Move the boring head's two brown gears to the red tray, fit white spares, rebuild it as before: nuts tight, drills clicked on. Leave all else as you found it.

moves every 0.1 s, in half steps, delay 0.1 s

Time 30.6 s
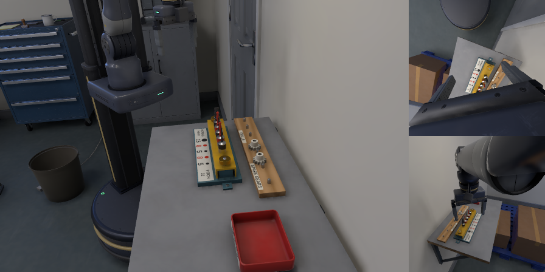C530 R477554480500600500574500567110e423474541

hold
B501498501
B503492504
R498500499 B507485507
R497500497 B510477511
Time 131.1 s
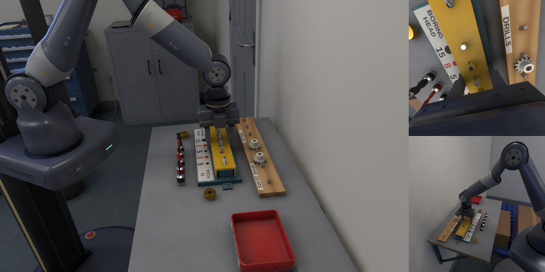C530 R505616438501600500600499509052e446496437

R496498499499500502490
R496496499500500500490
R496482499
R496464499
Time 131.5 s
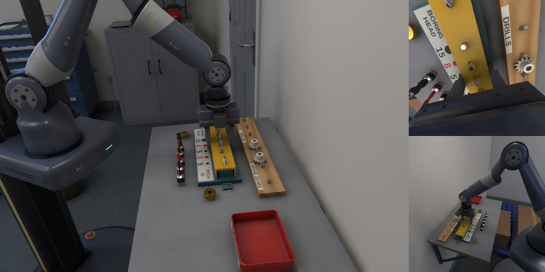C530 R505615438500600500600500509052e446496437

R496440499
R496420499
R494404498
R489404501
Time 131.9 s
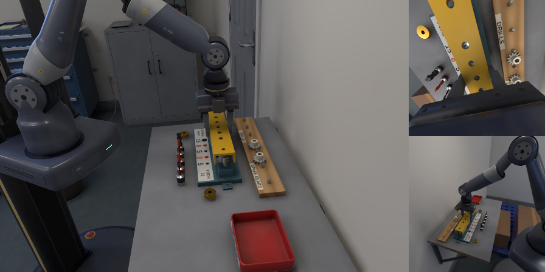C530 R504599438500600500600500509052e437489437

R463430506
R432458512
R411488514
R399504517
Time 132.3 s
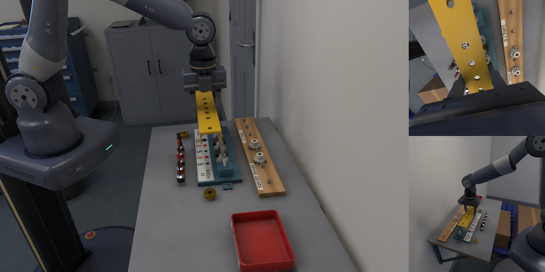C530 R492590440501600500600499509052e424481438

R397510518
R398512516
R398518516
R406526515
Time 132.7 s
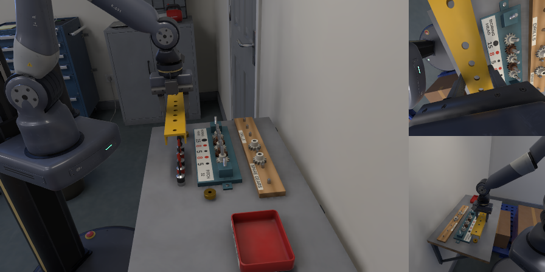C530 R470594444501600500600499509052e410476439

R433552510
R463576506
R487588502
R496582499
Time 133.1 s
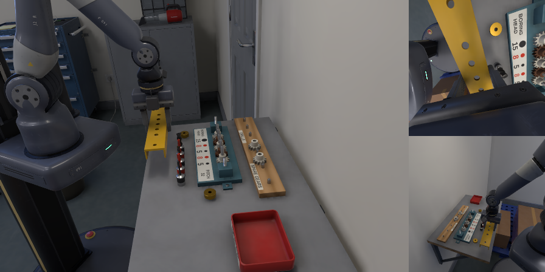C530 R460609446500600500600500509052e417478441

R498560499
R498534499
R498520499
R499514498
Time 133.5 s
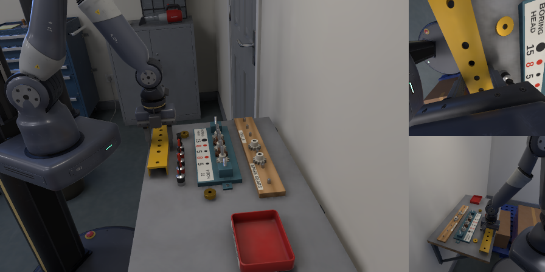C530 R460619446500600500600500509052e427483442

R499506498
hold
hold
hold
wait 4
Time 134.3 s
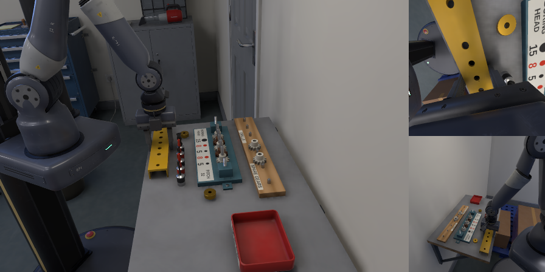C530 R460620446500600500600500509052e428483442

hold
hold
hold
R498500499500500500516
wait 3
R499492498
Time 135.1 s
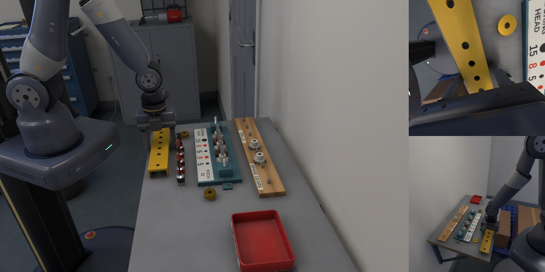C530 R460620446500600500600500509068e428483442

R499472498
R500448500
R500424500
R505410497500500500466
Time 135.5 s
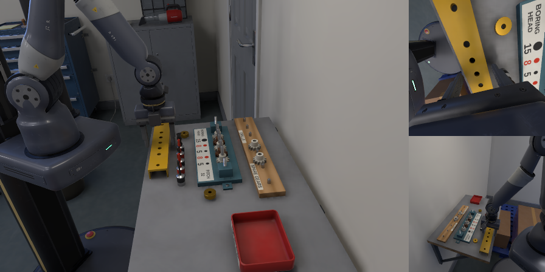C530 R460612446500600500600500509068e417478441

R524418490500502500500
R547438482499504502500
R574466473499506502500
R588488467500508500500
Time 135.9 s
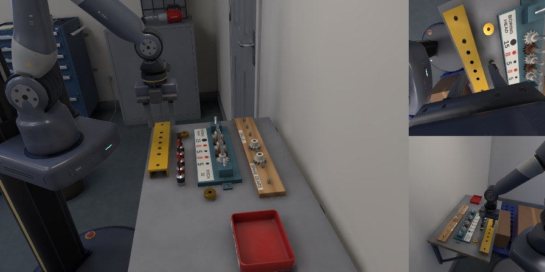C530 R467596443500600500600500507044e412476439

R598496463500508500500
R595496465500508500500
R595496465500508500500
R593500466499508498500
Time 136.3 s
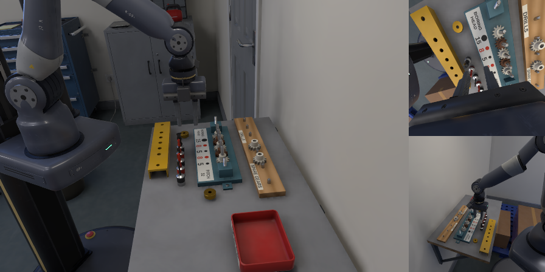C530 R488595436499600500600501500034e427483436

R582516469499506498500
R565538477501506498500
R537564486
R512580495
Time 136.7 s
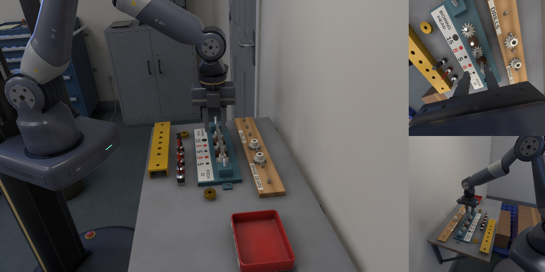C530 R505601430500600500600500495034e440491434

R498570499
R496550499
R498522499
R498504499
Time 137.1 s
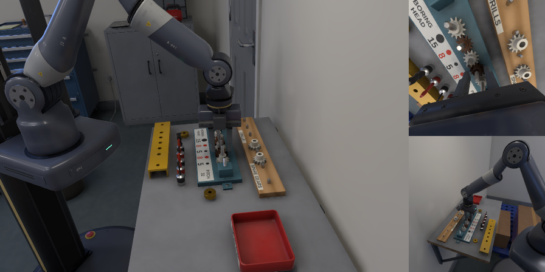C530 R506614430500600500600500495034e446496433

hold
hold
R498498499500500500466
hold
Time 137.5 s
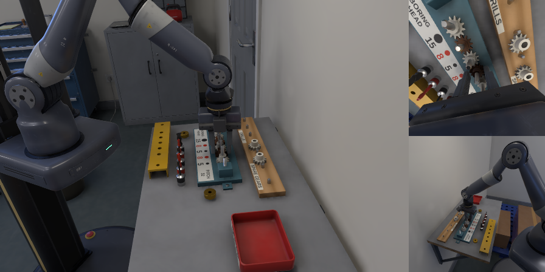C530 R506615430500600500600500495031e446496433

hold
hold
hold
hold
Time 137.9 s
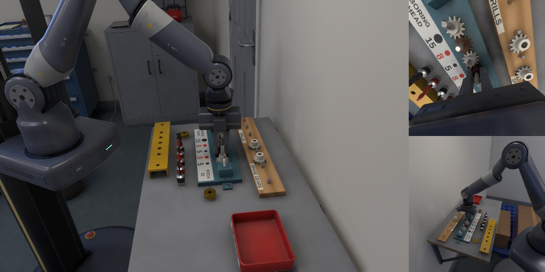C530 R506615430500600500600500495017e446496433

R498496499
R498482499
R498464499
R498440499
R498422499
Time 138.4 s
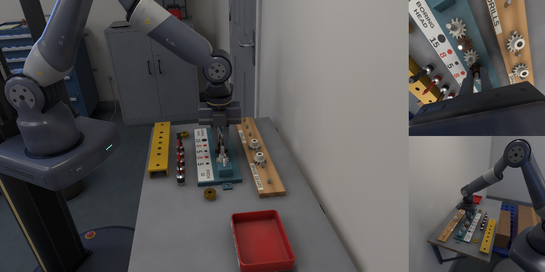C530 R506607430500600500600500495017e442493434

R499414498
R499424489
R505452462
R509486434
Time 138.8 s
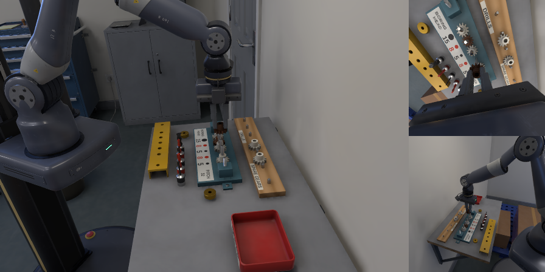C530 R506592426500600500600500496017e435488433

R512508414
R515516402
R517520399
R515520398
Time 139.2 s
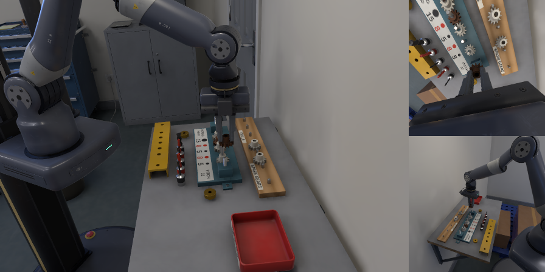C530 R510595406500600501600500495017e440493423

R515520396
R515518398
R517518399
R517518399
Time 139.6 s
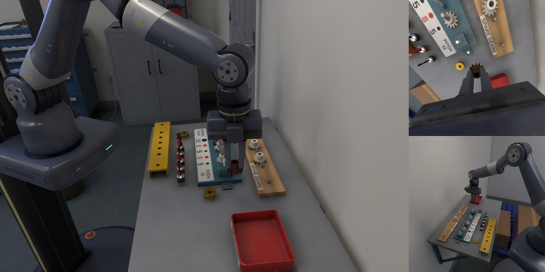C530 R514599384500600500600500495017e445501412

R514520400
R515518398
R516518401
R514520406
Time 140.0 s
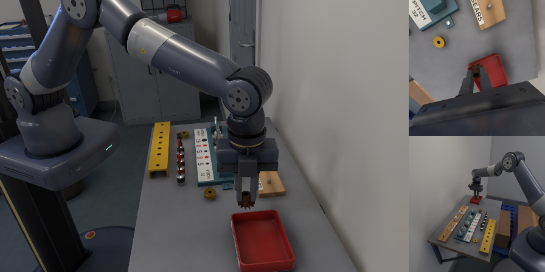C530 R517604362500600500600500495017e450512400

R510522428
R505520454
R502512478
R500504494
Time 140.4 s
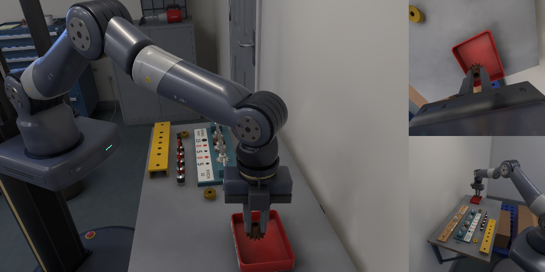C530 R519608350500600500600500495017e452522393

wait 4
R499498502
R499496502
hold
R499498502
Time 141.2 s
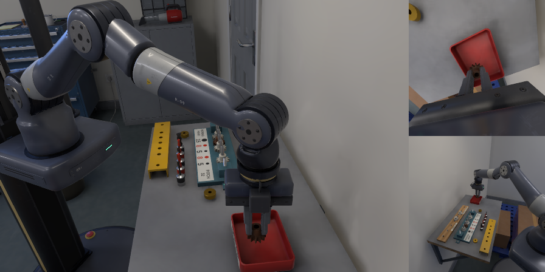C530 R519608350500600500600500496017e452522393

hold
hold
R496510501
R495528503500502500500
R497536503
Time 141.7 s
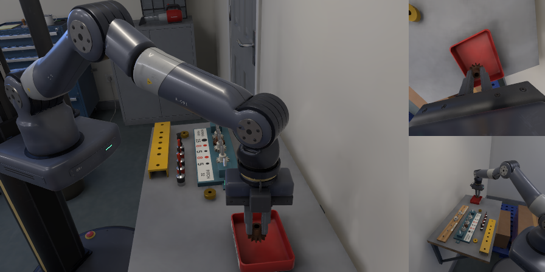C530 R519610351500600500600500495017e453523393

R497532503
R497524503
R498516501
R498508499
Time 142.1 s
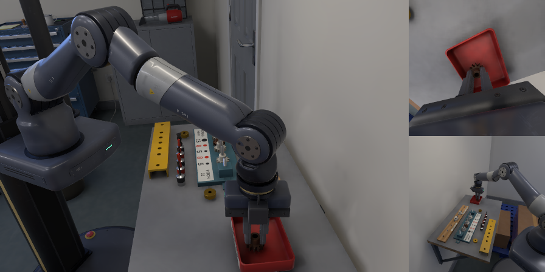C530 R519617351500600500600500495017e454525393

hold
hold
R498498499
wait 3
R498498501500500500517
hold
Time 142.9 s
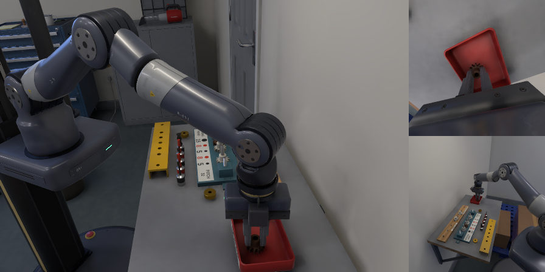C530 R519617351500600500600500495017e454525393

hold
hold
R500496500
R498478506
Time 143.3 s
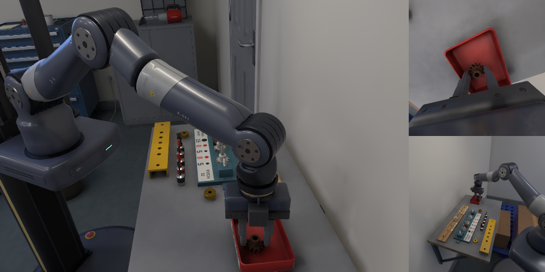C530 R519617351500600500600500495034e454525393

R496458515
R490444541
R487444569
R485458589
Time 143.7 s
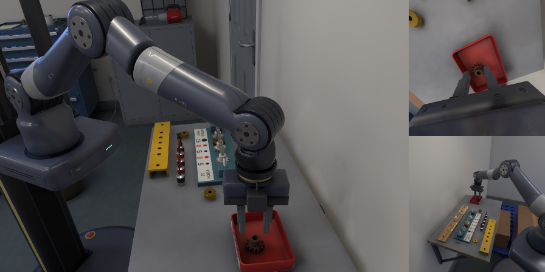C530 R518608357500600500600500495034e450514399

R484478599
R483488603
R480490605
R480488605
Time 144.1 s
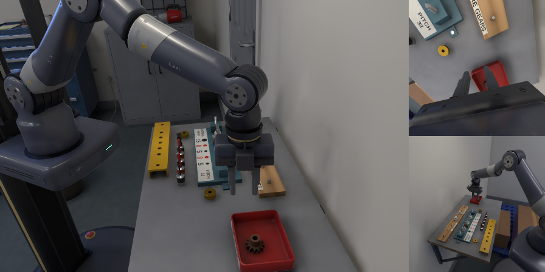C530 R515603379500600500600500495034e447503411

R483490603
R483490603
R483490603
R483490603
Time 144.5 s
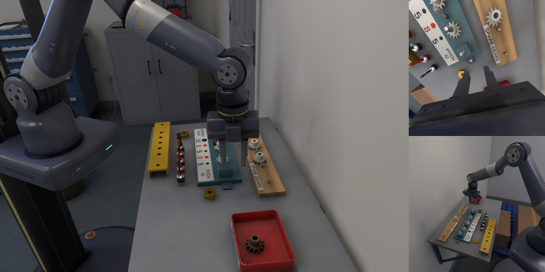C530 R511602402500600500600500495034e443495422

R480490605
R482490601
R483490601
R483498601
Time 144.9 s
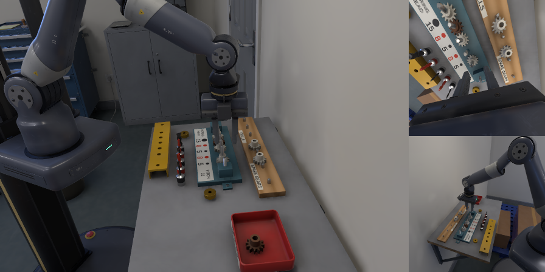C530 R508600424500600500600500495034e440491433

R483510597500500500500
R486540579
R488564557
R492566527
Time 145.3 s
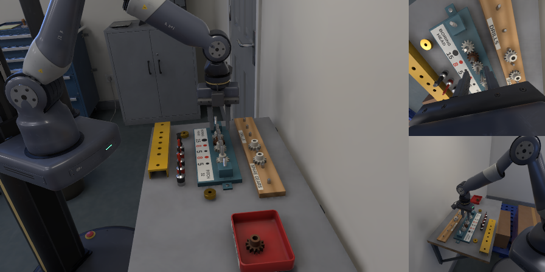C530 R505605444500600499600500495034e442493441

R498552508
R498530499
hold
hold
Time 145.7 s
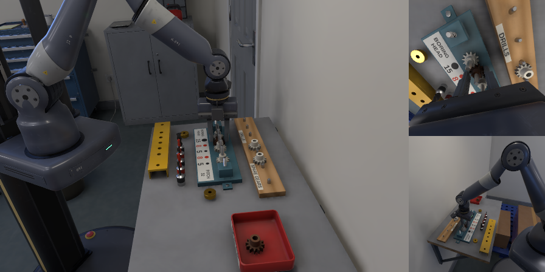C530 R505615446500600500600500495034e446496442

hold
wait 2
R497498495
hold
hold
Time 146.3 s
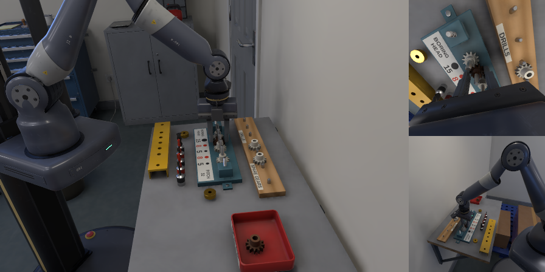C530 R505615446500600500600500495034e446496441

hold
R498500499500500500466
hold
hold
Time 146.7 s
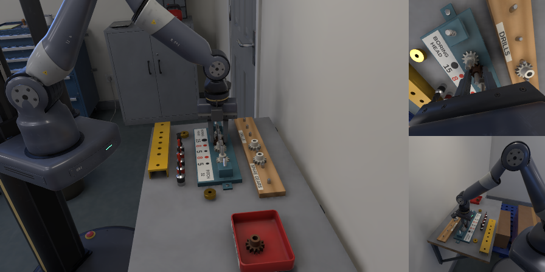C530 R505615445500600500600500495020e446496442

R498498499
hold
hold
R498490499
R498476499
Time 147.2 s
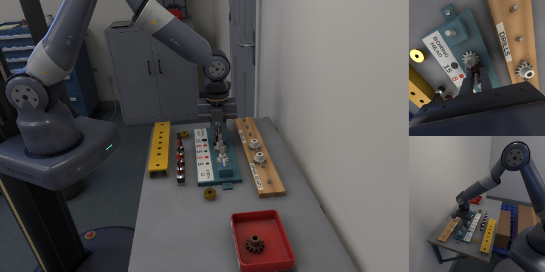C530 R505615446500600500600500495017e445496442

R498452499
R498426499
R499406496
R500396492
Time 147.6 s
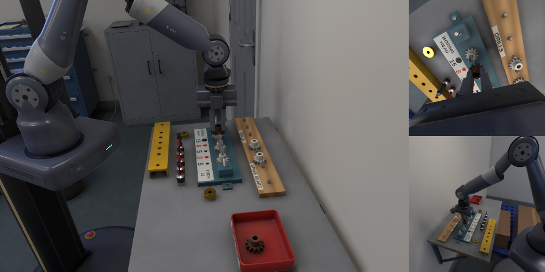C530 R505600445500600500600500495017e438490441

R505408474
R512438443
R518474414
R520504400
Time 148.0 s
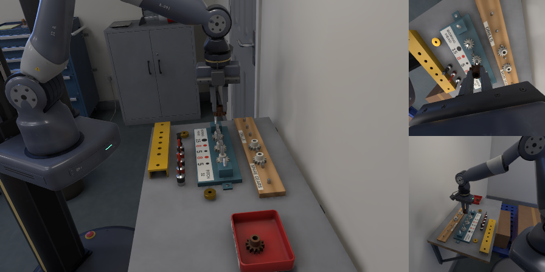C530 R507586434500600500600500495017e434487436

R522522394
R522530394
R521530396
R521530396
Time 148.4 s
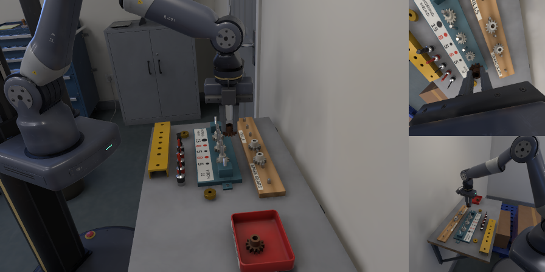C530 R513592412500600500600500495017e440492426

R522528394
R521528396
R522528394
R521528396
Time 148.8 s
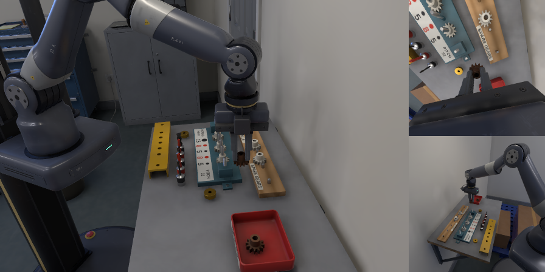C530 R518598389500600500600500495017e447502414

R521530396
R521532396
R521532406
R514528429
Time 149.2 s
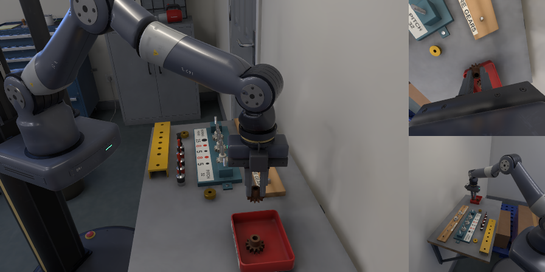C530 R523605366500600500600500495017e453515402

R509522455
R504510480
R499502496500500500500
hold
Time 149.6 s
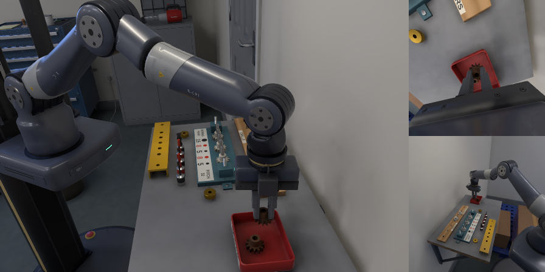C530 R524608360500600500600500495017e455521399

R498498501
hold
hold
R497498503
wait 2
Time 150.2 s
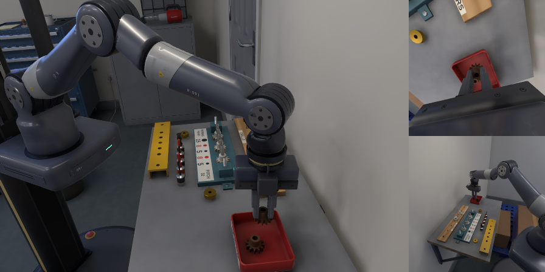C530 R524608361500600500600500495017e455521399

hold
R500516500
R501532498
R499536498
R499528498
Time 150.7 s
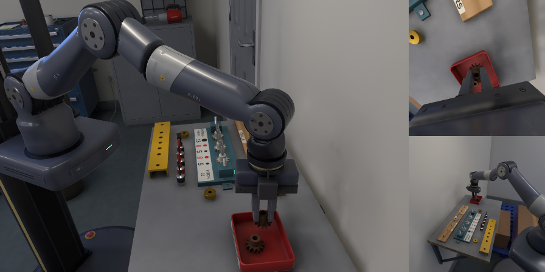C530 R525613361500600500600500495017e456523398

R498520499
R498514499
R498506499
hold
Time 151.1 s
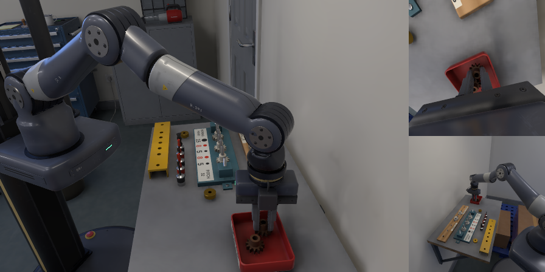C530 R524617360500600500600500495017e457525397

hold
R498500501
R498504501
hold
hold
R498498499500500500500
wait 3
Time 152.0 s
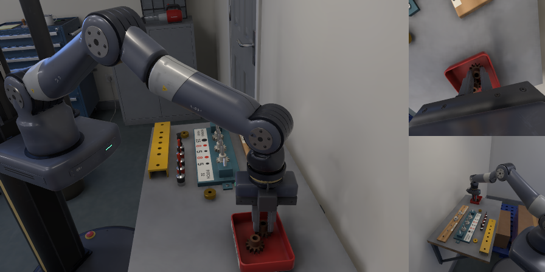C530 R525617360500600500600500495017e456525397

R498498501500500500517
hold
hold
hold
R500490500
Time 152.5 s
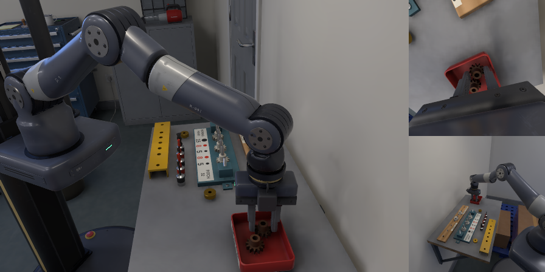C530 R524617360500600500600500495034e456525398

R499468502
R499448516
R502436542500498500500
R505442568500494500500
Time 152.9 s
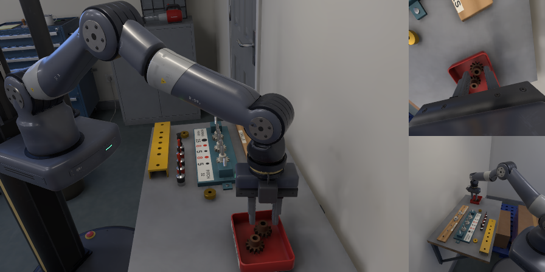C530 R525610363500600500600500495034e455519401

R510464590500494500500
R511486601500494500500
R510496603502494501500
R510498603502492501500
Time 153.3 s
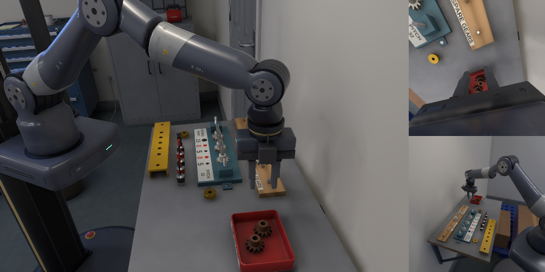C530 R527603382500600499600500499034e454511412

R510500605500492500500
R510500605500494500500
R510502603500494500500
R510506596
